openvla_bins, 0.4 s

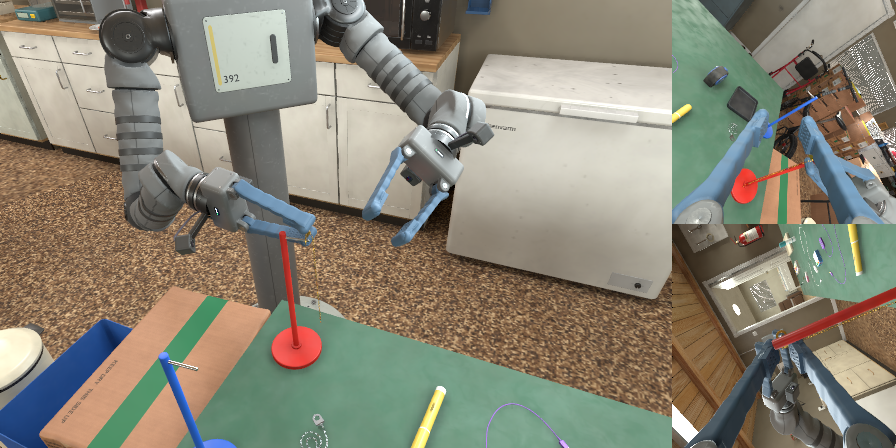R -47 8 655, 90 32 -30, 3 63 77, 13. L 73 -3 617, -51 69 -51, -74 -66 -15, 40. Camera 646, -3 -81 -59

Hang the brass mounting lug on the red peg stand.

121 128 130 128 128 128 15 128 128 128 128 128 128 82
